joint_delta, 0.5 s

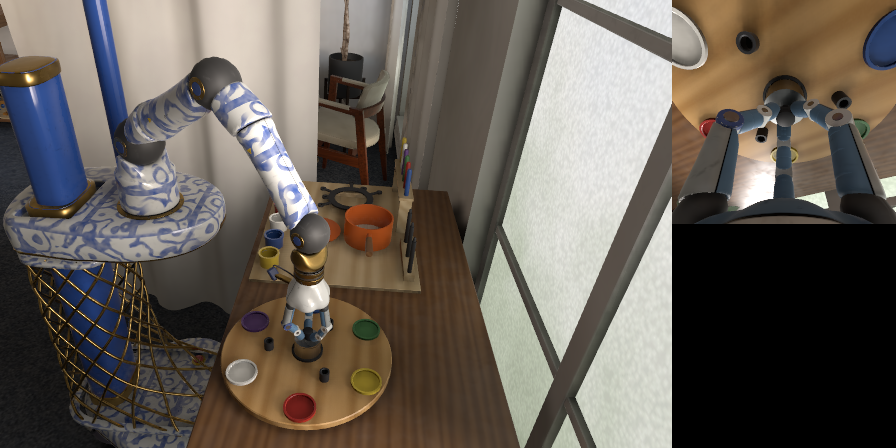R joints 32 49 -2 90 3 41 -67, 486 -290 78, 0 0 -100, 86 51 0, 16, tips 0 -14 146, 15 9 146, -14 8 146. Torso joints 577. Base. Camera 555 -1045 840, -2 84 -54, 100 6 5

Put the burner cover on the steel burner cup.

R500500500500500500500509t500495501i504502500m496502501 B500500500
